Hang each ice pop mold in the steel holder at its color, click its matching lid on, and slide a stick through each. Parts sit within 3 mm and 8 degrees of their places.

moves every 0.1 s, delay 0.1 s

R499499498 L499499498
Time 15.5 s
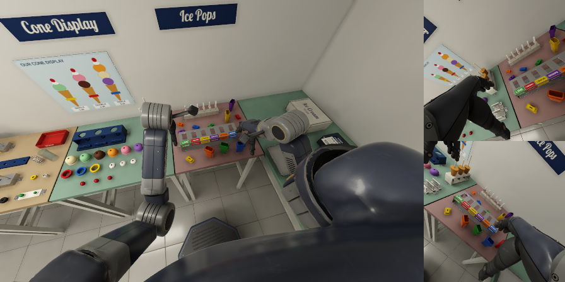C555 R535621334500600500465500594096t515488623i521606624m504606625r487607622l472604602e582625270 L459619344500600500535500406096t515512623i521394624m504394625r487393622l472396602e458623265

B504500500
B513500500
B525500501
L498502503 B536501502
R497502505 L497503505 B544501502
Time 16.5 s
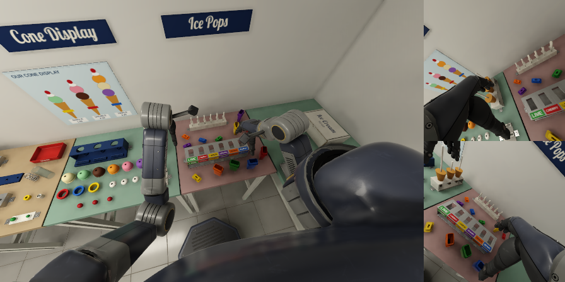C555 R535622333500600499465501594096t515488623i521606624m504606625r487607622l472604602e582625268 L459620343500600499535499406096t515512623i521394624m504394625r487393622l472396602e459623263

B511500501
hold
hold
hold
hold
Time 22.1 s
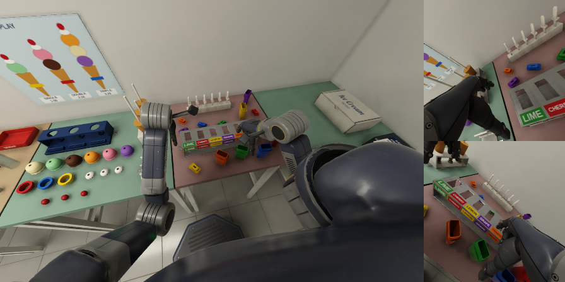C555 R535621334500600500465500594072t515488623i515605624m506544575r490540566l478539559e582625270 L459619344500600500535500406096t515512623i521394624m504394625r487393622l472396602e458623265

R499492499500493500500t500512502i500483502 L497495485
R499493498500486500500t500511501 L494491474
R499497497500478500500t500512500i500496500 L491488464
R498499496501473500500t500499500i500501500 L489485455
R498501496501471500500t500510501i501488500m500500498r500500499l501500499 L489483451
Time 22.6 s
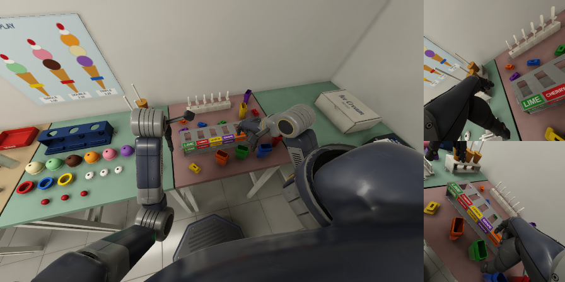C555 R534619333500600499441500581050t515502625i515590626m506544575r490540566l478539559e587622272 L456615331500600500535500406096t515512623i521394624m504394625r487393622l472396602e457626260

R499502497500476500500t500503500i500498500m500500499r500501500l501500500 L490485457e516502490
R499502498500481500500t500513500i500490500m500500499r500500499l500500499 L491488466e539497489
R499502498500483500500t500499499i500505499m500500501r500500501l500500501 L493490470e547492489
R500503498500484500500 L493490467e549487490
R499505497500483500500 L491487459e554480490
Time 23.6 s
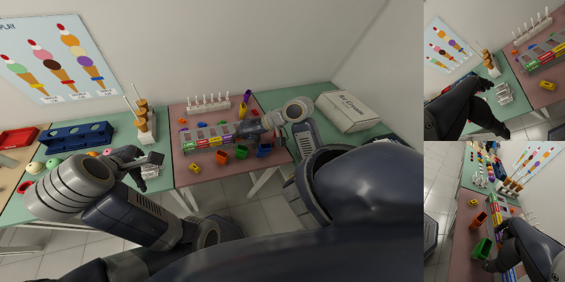C555 R533624332500600500405500532046t515505624i515588625m506544574r490540566l479539560e590619275 L447602293500600500535500406096t515512623i521394624m504394625r487393622l472396602e494613252

hold
hold
hold
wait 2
R499499498 L499500498
R499498498
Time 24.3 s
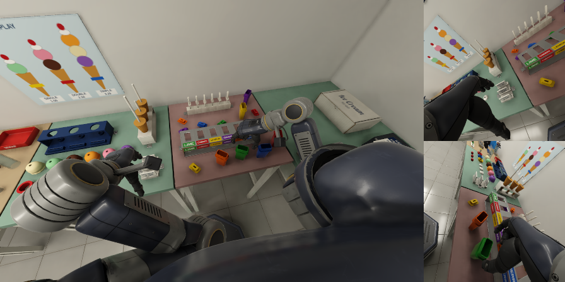C555 R533624332500600500406500533046t515505624i515588625m506544574r490540566l479539560e590619275 L447602291500600500535500406096t515512623i521394624m504394625r487393622l472396602e495612252

L499499498
hold
hold
R500506499t500503500i500496500 L499500499
R500512499t500505500i500493500
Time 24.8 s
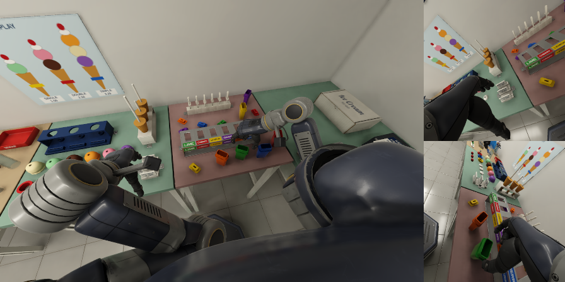C555 R534625332500600500406500533045t515506624i515587625m506544574r490540566l479539560e590620274 L446602291500600500535500406096t515512623i521394624m504394625r487393622l472396602e495612252

R500514498501499500500
R500513498t500504500i500494500
R499509499t500504500i500495500e498503493
R500505499t500504500i500495500
R500502499t500504500i500496500
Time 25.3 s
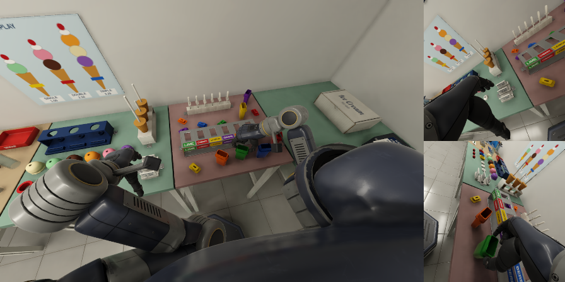C555 R534631332500600500405500532033t515512624i515578625m506544574r490540566l479539560e587622269 L446602291500600500535500406096t515512623i521394624m504394625r487393622l472396602e495612252

Rt500504500i500496500
Rt500504500i500496500
Rt500501500i499500500
R499493499t500506499i500494499m500500499r500500499l500500499
R499484499t501512498i501488498m500500497r500500497l500500497
R496472499500502500500t501515498i502485498
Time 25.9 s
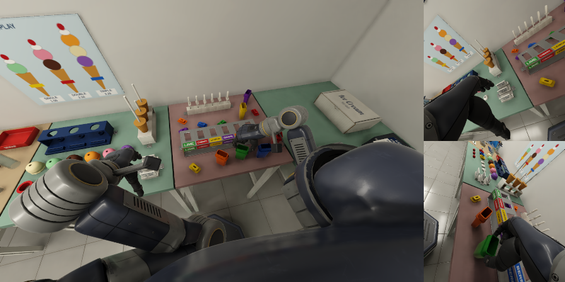C555 R534629332500600500405500532029t515516624i515575625m506544574r490540565l479540559e588621272 L446602291500600500535500406096t515512623i521394624m504394625r487393622l472396602e495612252

R491463501500505500500m500500497r500500497l501500497
R478462505500510500500t501516498i502484497m500500497r500500497
R464465508500517500500m500500497r500500497l501501498
R455473510500521500500m500500497r500500497l500500498e496475553
R451481511499523500500
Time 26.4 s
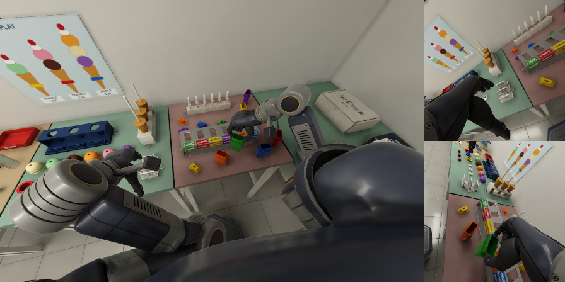C555 R522611335501600500414501550027t515516624i515574625m506544569r490540560l479540555e591609295 L446602291500600500535500406096t515512623i521394624m504394625r487393622l472396602e494612252

R449487512500525500500m500500497r500501497l500500498
R448490512500525501500
R448492512500525501500m500500497l500501498
R448495512500525500500
R449497511501524500500m500501498r499501499l500501499
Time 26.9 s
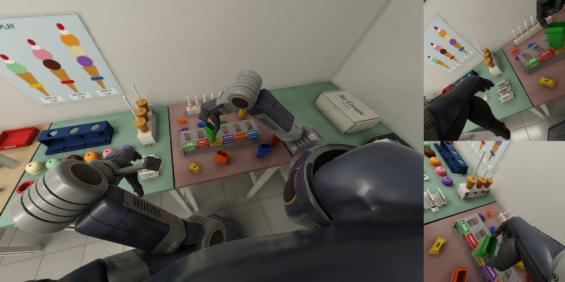C555 R494605343501600499446501584027t515516624i515574625m506544564r490541557l479541552e569596324 L446602291500600500535500406096t515512623i521394624m504394625r487393622l472396602e495612252

R453500510501523501500e445482523
R463504507501518501500e458488513
R474507504501513500500r500502499l500501499e470494506
R486507502500507500500
R495506500
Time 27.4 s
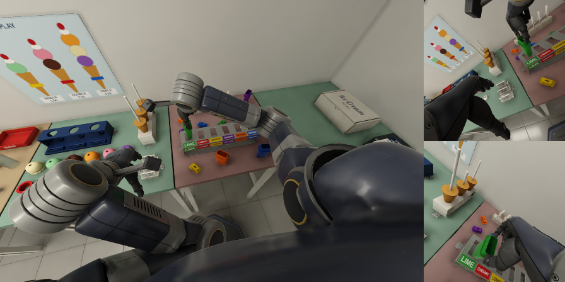C555 R474607348501600499477501597028t515516624i515574625m506545563r490543556l478542551e549591331 L447602291500600500535500406096t515512623i521394624m504394625r487393622l472396602e495612252

hold
hold
hold
hold
hold
R501501501500501501500
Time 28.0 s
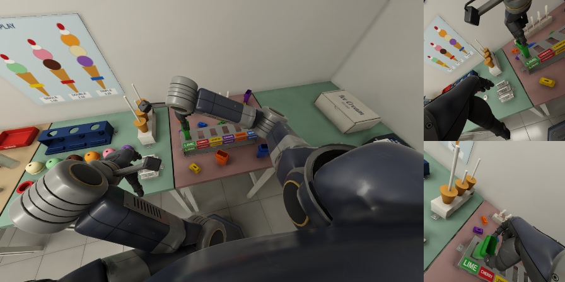C555 R473608348500600499478501597028t515516624i515574625m506545563r490543556l478542551e549591330 L447602291500600500535500406096t515512623i521394624m504394625r487393622l472396602e495612252

R502502502501502501500
R501503501
R500505500
R500507500
R500510499
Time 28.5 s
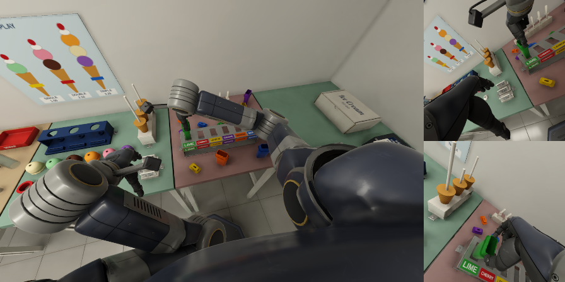C555 R474611349499600500479500598028t515516624i515574625m506545563r490543556l478542551e550593329 L447602291500600500535500406096t515512623i521394624m504394625r487393622l472396602e495612252

R500515499
R500520499
R500523499
R500523499e506510494
R500520499e506508495
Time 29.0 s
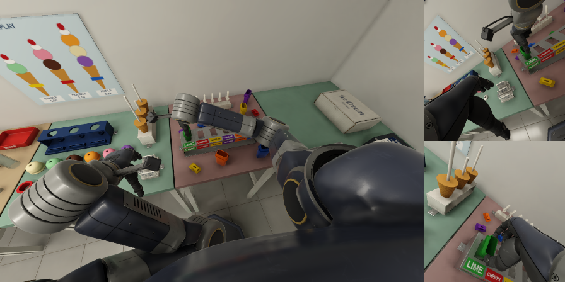C555 R474623349500600500479500598028t515516624i516574625m506545563r490543556l478542551e553599326 L447602291500600500535500406096t515512623i521394624m504394625r487393622l472396602e495611252

R500515499e504507495
R500511499e502505496
R500508500
R500504500
hold
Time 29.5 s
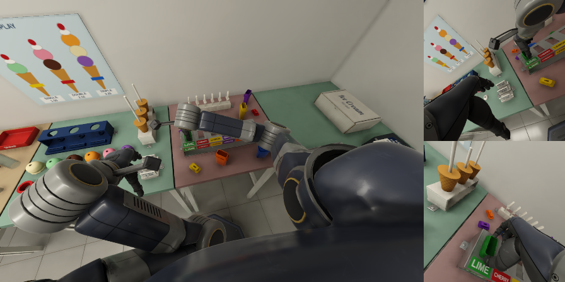C555 R474627349499600500479499598029t515515624i516572625m506545563r490543556l478542551e554602325 L446602291500600500535500406096t515512623i521394624m504394625r487393622l472396602e495612252

hold
R500503500t501513498i501490498
R500502500t500505500i500497500
Rt500499500i500501500
R500501499t500498500i500503500
R500499499t500498500i500504500
R500496499t500497500i500504500
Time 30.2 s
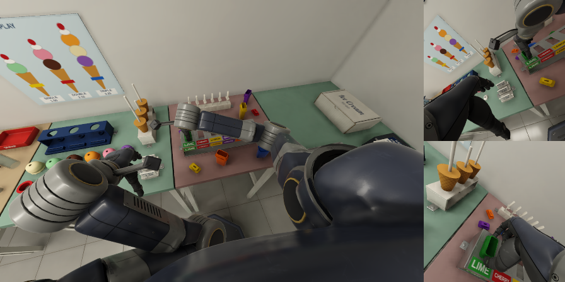C555 R474627349500600500479500598033t515512624i516574625m506545563r490543556l478542551e554602324 L447602291500600500535500406096t515512623i521394624m504394625r487393622l472396602e495612252

R500490499t500490500i500513501m500499505r500498504l500498503
R501485497500499500500t500492500m500498507r500499504l500499503
R508484493500494500500t500496500i500508500m500499507r500498507l501498505
R518485487500488500500t500501500m500500506r500500504l501499503
R530489481500481500500r500500503l501498503e541503489
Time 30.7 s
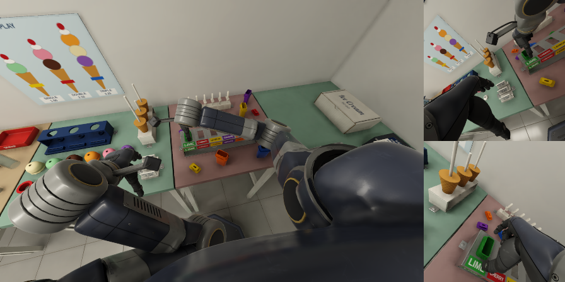C555 R476621347500600500473500596047t515503625i516588626m506543570r490541562l478540555e558600324 L447602291500600500535500406096t515512623i521394624m504394625r487393622l472396602e495612252

R539495475500475500500m500500503r500500502l501499503e554506478
R543498472499472500500r500500502e559509467
R544500471499471499500r500500502e557509458
R543503471500472499500l500500501e553508451
R539505473500473500500r500499501
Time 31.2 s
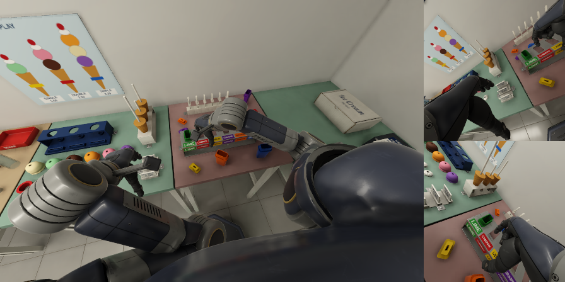C555 R501620332500600500427500568046t515505625i516588626m506543574r490541565l479539559e588604305 L446602291500600500535500406096t515512623i521394624m504394625r487393622l472396602e495612252

R531507478499478500500
R522509485499485500500
R511509492500492499500
R503508497500497499500
R500504499
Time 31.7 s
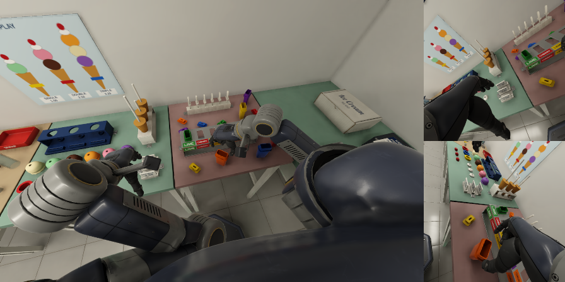C555 R511624325500600500412500548046t515505625i516588626m506543574r490540566l479539559e598607288 L446602291500600500535500406096t515512623i521394624m504394625r487393622l472396602e495611252

hold
hold
hold
hold
R500506499t500504500i499496500
R500511498500501500500
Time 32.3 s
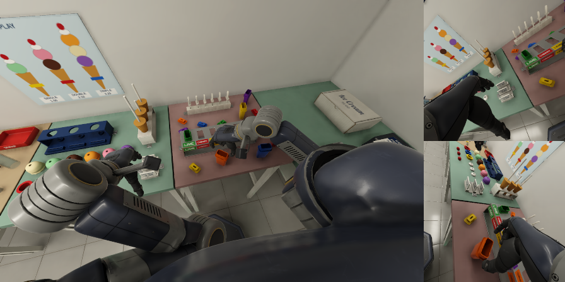C555 R511626325501600500412501548044t515506625i515587626m506543574r490540566l479539559e598607286 L446602291500600500535500406096t515512623i521394624m504394625r487393622l472396602e495611252

R500512498i500496500
R500511498t500503500i500496500
R500509498t500503500i500496500
R500505499t500503500i500495500
R499502499t500503500i500495500
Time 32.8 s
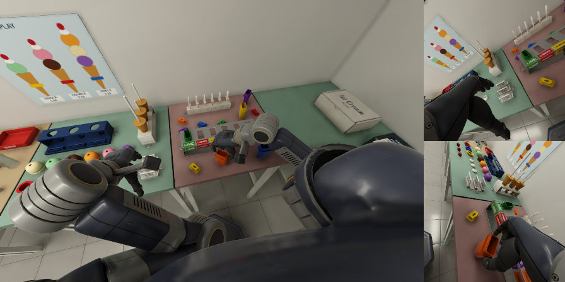C555 R511631325500600499413501549036t515511625i515580626m506543574r490540566l479539559e598610282 L446602291500600500535500406096t515512623i521394624m504394625r487393622l472396602e495611252

Rt500503500i500495500
Rt500504500i500494500
Rt500504500i500494500
Rt500504500i500497500
R500498499t501505499i501494499m500500499
R500492499t501511499i501488498m500500497r500500497l500501498
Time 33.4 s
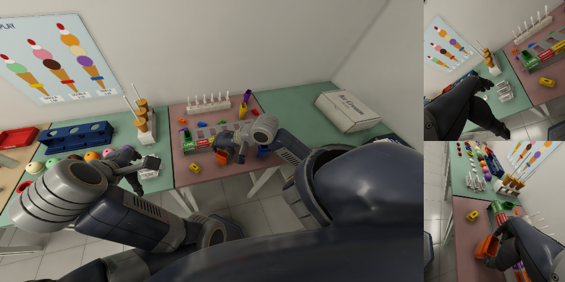C555 R511631325500600499413501549029t515514625i515574626m506543574r490540566l479539559e598610282 L446602291500600500535500406096t515512623i521394624m504394625r487393622l472396602e495611252

R500483499500501500500t501516497i502483496l501500497
R501468503500503500500m500500497r500500497l501501497
R504456509500506500500t501518497i502483496m500500497r500500497l501501498e503477533
R511456521500514500500m500500497r500500497l500500498e505473531
R518463533500522500500m500500497r500500497l500500498e504474525
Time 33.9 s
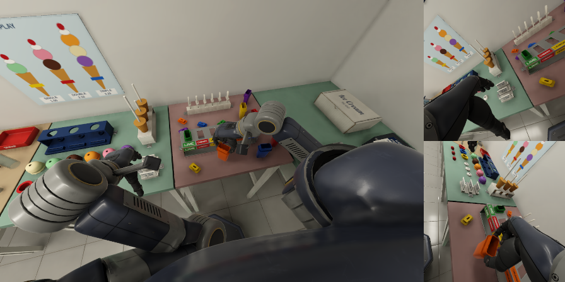C555 R513616328500600500417500555028t515515624i515572625m506543569r490540561l479540555e599601294 L446602291500600500535500406096t515512623i521394624m504394625r487393622l472396602e495612252

R522474540500527500500
R525483544500530499500m500500497r500501497l500501498
R525490544500530499500
R523495542500529499500m500500497l500501498
R519501535501524499500m500501498r499501498e498492509
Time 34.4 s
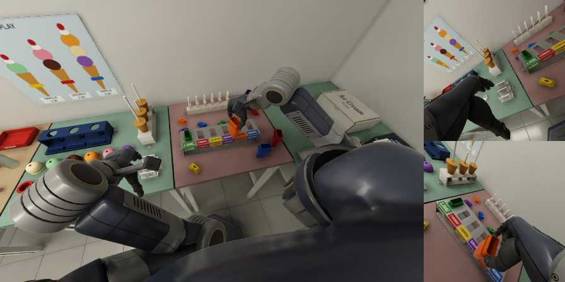C555 R526605352500600498457501590028t515515624i515572625m506543565r490541558l479540552e599593303 L446602291500600500535500406096t515512623i521394624m504394625r487393622l472396602e495612252

R514506525501517499500e499496504
R508508513501509500500
R502507503500503500500m500501499r500502499l500501499
R500504499
hold
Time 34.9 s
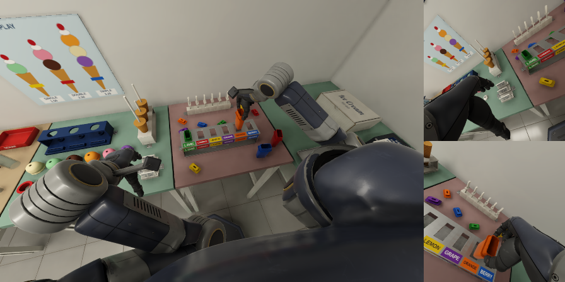C555 R532608361500600498478502598028t515515624i515572625m506545563r490543556l478542551e599593303 L446602291500600500535500406096t515512623i521394624m504394625r487393622l472396602e494612252

R499499499501500500500
hold
hold
R499501499501500499500
R499502499
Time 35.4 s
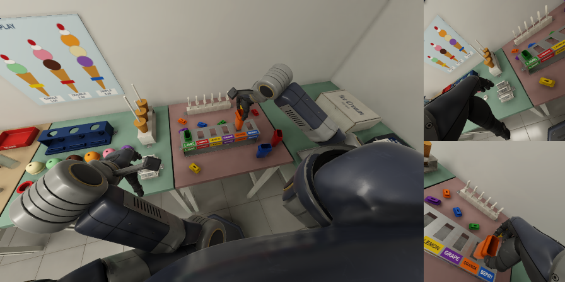C555 R532608362500600499478501598029t515515624i515572625m506545563r490543555l478542550e599593303 L446602291500600500535500406096t515512623i521394624m504394625r487393622l472396602e495612252

R499503499
R499504499
R499507499
R499510499
R500515499
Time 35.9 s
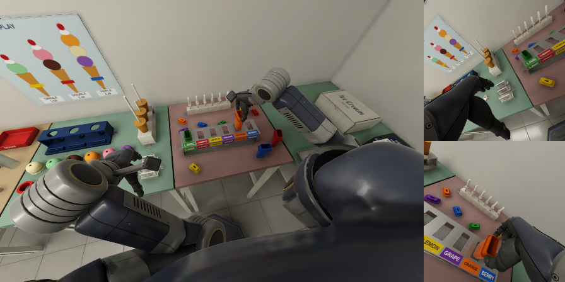C555 R531612362501600500478500598029t515515624i515572625m506545563r490543555l478542550e598596301 L446602291500600500535500406096t515512623i521394624m504394625r487393622l472396602e495612252

R499519499
R499522498e500511489
R500523499e500511488
R500520499e499511490
R499515498e499509492
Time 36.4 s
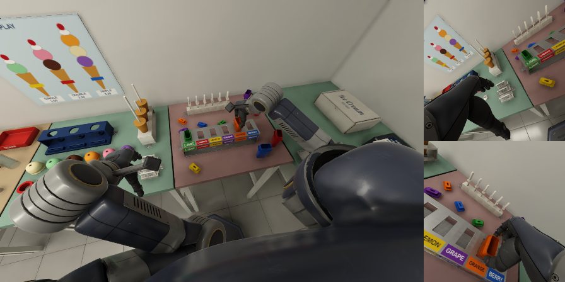C555 R532624362501600500478501598029t515515624i515572625m506545563r490543555l478542550e598602296 L446602291500600500535500406096t515512623i521394624m504394625r487393622l472396602e495612252

R499510498e499506494
R500507499e499503496
hold
hold
hold
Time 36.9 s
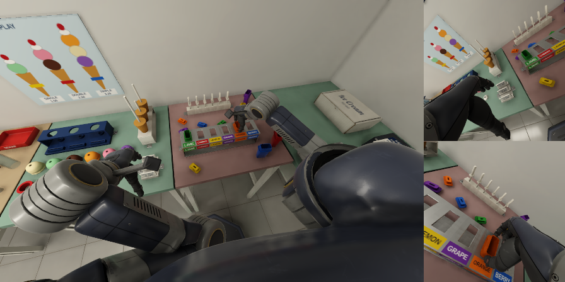C555 R532628362501600500478500598029t515515624i515572625m506545563r490543555l478542550e597604294 L446602291500600500535500406096t515512623i521394624m504394625r487393622l472396602e495612252

Rt500509499i501491498
R499498499t500501500i500499500
Rt500498500i500501500
R499498499t500497500i500502500
R500497498t500497500i500503500
R500495498t500493500i500510500m500499503r500499502l500499501
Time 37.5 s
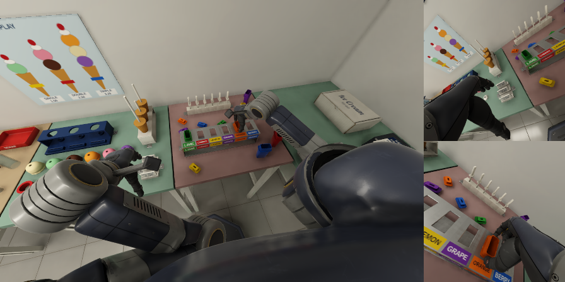C555 R532628362501600500478500598033t515512624i515575625m506545563r490543555l478542550e598603294 L446602291500600500535500406096t515512623i521394624m504394625r487393622l472396602e495612252

R499491499t500491500i500513500m500499507r500496504l501498505
R499487501501501500500t500495500m500498507r500499505l500499504
R503485508501503500500m500500506r500499503l500500504
R506486518500506500500m500500505r500501504l501499504
R511489532500511500500r500500504
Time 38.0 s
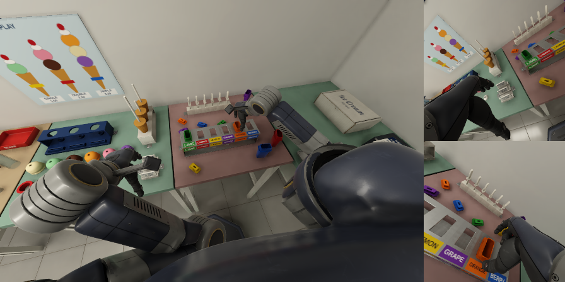C555 R533622365501600500481500598046t515505624i515588625m506543571r490541561l478540556e597600299 L446602291500600500535500406096t515512623i521394624m504394625r487393622l472396602e495612252

R515492544500514500500l501499503e493485524
R517495549500516500500r500500502e490484526
R518496551501517500500e487485526
R518497551501517500500r500499501e484485526
R518498552501517500500r500499501e481484526
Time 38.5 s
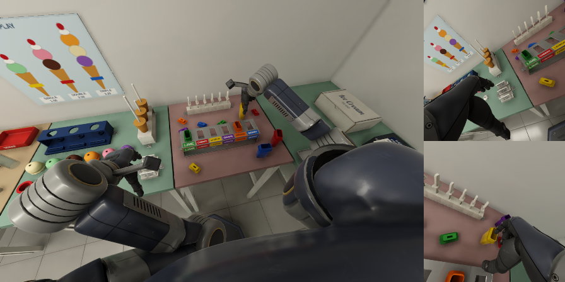C555 R542618391500600499510501599046t515505624i515588625m506543574r490541565l479539559e591591313 L446602291500600500535500406096t515512623i521394624m504394625r487393622l472396602e495611252

R518500552501517499500e477483527
R518501551501517499500e473482527
R517502550502517500500e470482526
R516503547502516500500e466481525
R513505537501512499500
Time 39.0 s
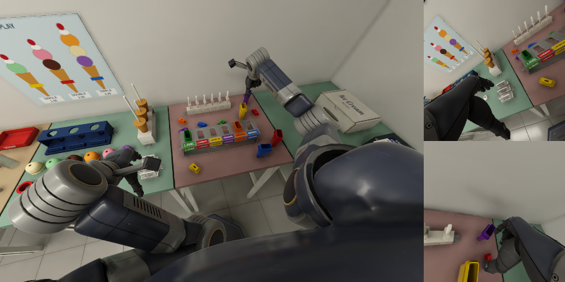C555 R552619419500600499541501591046t515505624i515588625m506543574r490540566l479539559e575581327 L446602291500600500535500406096t515512623i521394624m504394625r487393622l472396602e495611252

R509507525501508499500
R506507512502505499500
R503506503
hold
hold
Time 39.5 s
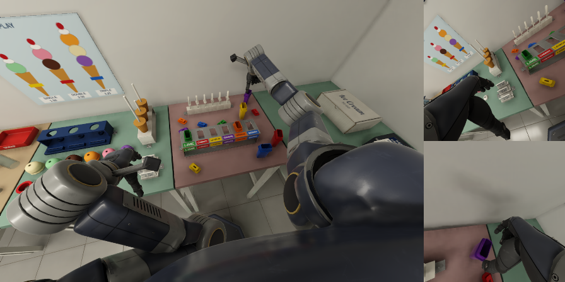C555 R555623429500600500551499586046t515505624i515588625m506543574r490540566l479539559e568578331 L446602291500600500535500406096t515512623i521394624m504394625r487393622l472396602e495611252

R499499499500500500500
hold
hold
R500499498
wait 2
R500505498t500504500i500496500
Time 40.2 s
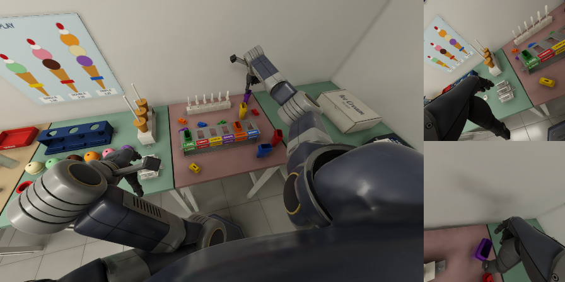C555 R555623429500600500551500586046t515505624i515588625m506543574r490540566l479539559e568578331 L446602291500600500535500406096t515512623i521394624m504394625r487393622l472396602e495611252

R499512497500501500500t500505500
R499514497t500505500i500495500
R499513498t500504500i500495500
R499509498t500504500i500495500
R499506498t500504500i500495500
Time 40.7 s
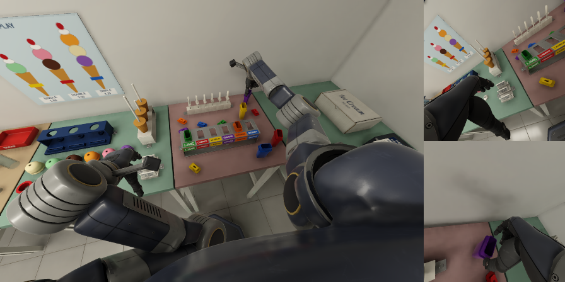C555 R555630429500600500552500586036t515511624i515581625m506543574r490540566l479539559e567582330 L446602291500600500535500406096t515512623i521394624m504394625r487393622l472396602e495611252

Rt500504500i500495500
Rt500504500i500495500
Rt500504500i500495500
Rt500499500i500499500
Rt501505499i501494499
R500497499t501512499i501488498m500500497r500500497l500500498
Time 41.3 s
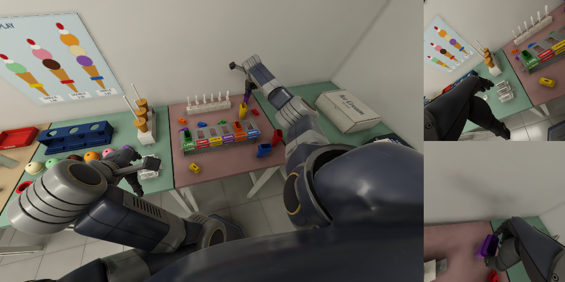C555 R555631429500600500552500586030t514514624i515576626m506543574r490540566l479539559e567582330 L446602291500600500535500406096t515512623i521394624m504394625r487393622l472396602e495611252

R500491499t502517498i502484497
R499483498t501516498i502485497m500500497r500500497l501500497
R498469495t501517497i502483497m500500497r500500497
R496457491500498500500m500500497r500500497l501501498e509485501
R489454479500494500500m500500497r500500497l500500498e519488496
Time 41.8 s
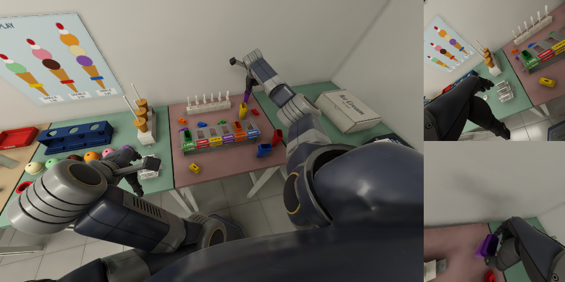C555 R555621428500600500551500586027t515516624i515574625m506544569r490540561l479539556e570578330 L446602291500600500535500406096t515512623i521394624m504394625r487393622l472396602e495611252

R482458466499490500500e525494491
R478467456499487500500m500500497r500501497l500500498
R474477451499485500500
R472485448499484500500m500500497l500501498
R471489447499484500500e517510486
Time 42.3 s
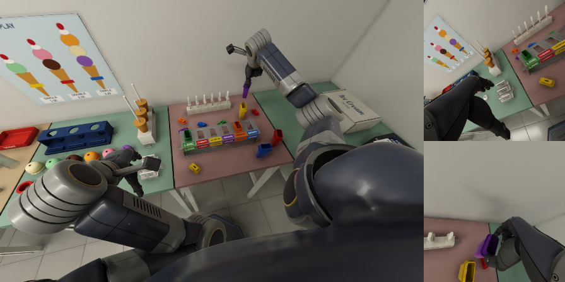C555 R544603407501600500531499595027t515517624i515574626m507544565r490541558l479540553e583580324 L446602291500600500535500406096t515512623i521394624m504394625r487393622l472396602e495611252

R471493446499484500500m500501498r499501499e515509487
R471496446499483501500e510510489
R471499446498483501500m500501499r500501499l500501499e508511490
R472501447499484500500e504510492
R472504448499484500500e502512493
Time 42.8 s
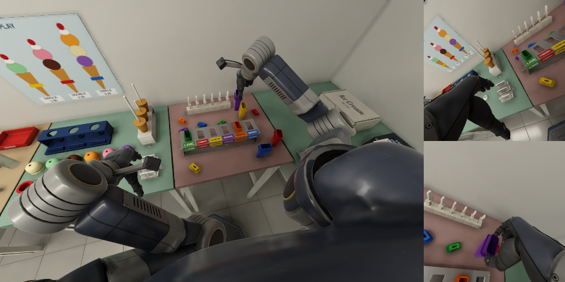C555 R528600378500600500500500600028t515517624i515574626m506545563r490542557l478541551e589585317 L446602291500600500535500406096t515512623i521394624m504394625r487393622l472396602e495611252

R473507451499484500500r500501499e500512494
R479512462499488500500e499512494
R486515474499492501500
R492513486499496501500
R497509495
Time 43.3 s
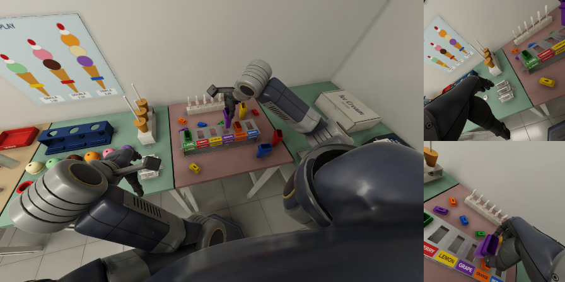C555 R518607359500600500478500598028t515517624i515574626m506545562r490543556l478541551e590592313 L446602291500600500535500406096t515512623i521394624m504394625r487393622l472396602e495612252

hold
hold
hold
hold
hold
R499503498
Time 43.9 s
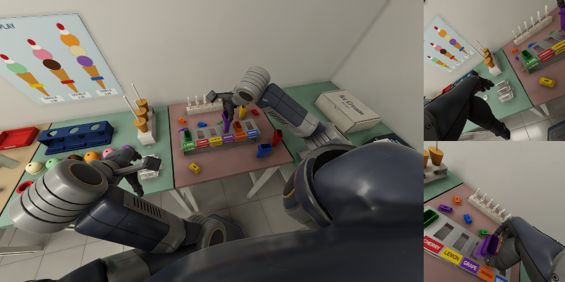C555 R517608358500600499478501598028t515517624i515574626m506545562r490543556l478541551e590593313 L446602291500600500535500406096t515512623i521394624m504394625r487393622l472396602e495612252

R500507498
R500509499
R500510499
R499515498
R499520499
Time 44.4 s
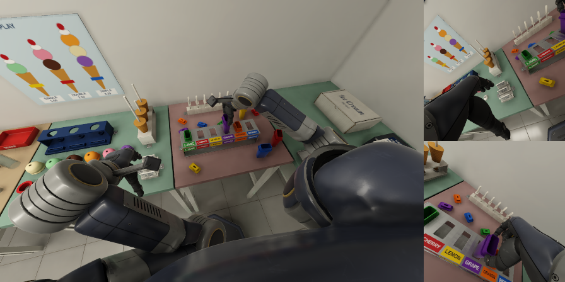C555 R517614358500600499478501598028t515517624i515574626m506545562r490543556l478541551e590597310 L446602291500600500535500406096t515512623i521394624m504394625r487393622l472396602e495612252

R500522499e503510489
R500522498e503510489
R499520498e501510490
R499516499
R500511499
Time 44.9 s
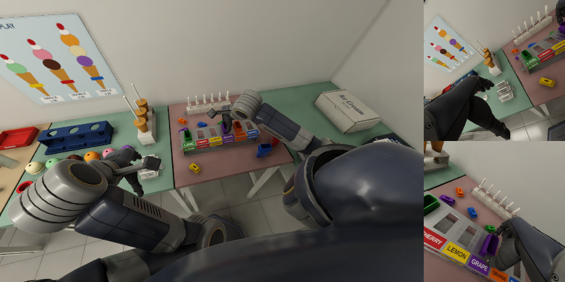C555 R517626358500600499478501598028t515517624i515574626m506545562r490543556l478541551e591602304 L446602291500600500535500406096t515512623i521394624m504394625r487393622l472396602e495612252

R500507499
hold
R499500499
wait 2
Rt501512498i502487497
R499498498t500504500i500496500
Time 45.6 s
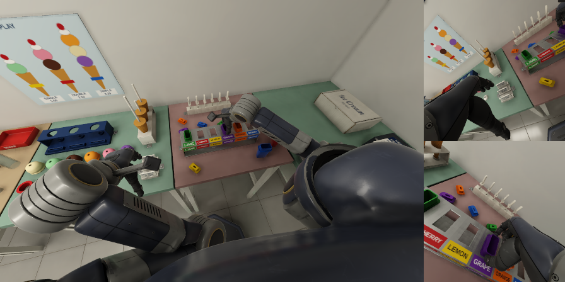C555 R517628358500600499478501598028t515517624i515574626m506545562r490543556l478541551e591604303 L446602291500600500535500406096t515512623i521394624m504394625r487393622l472396602e495612252

Rt500499500i500501500
R500498499t500498500i500502500
R500497499t500497500i500503500
R500495499t500496500i500504500
R499491499t500489500i500512500m500499505r500500503l500500503
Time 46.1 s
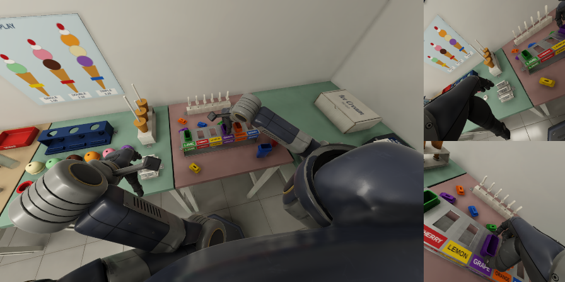C555 R517627358500600499478501598033t514513624i515577626m506545562r490543556l478541551e591603304 L446602291500600500535500406096t515512623i521394624m504394625r487393622l472396602e495612252

R500486500t500492500m500499506r500499503l500499503
R505484508500501500500m500500507r500498507l501498506
R512485517500502500500m500500506r500499504
R520489530500504500500m500500505l500500503e506487505
R527493541501505500500r500500502l500500502e505487505
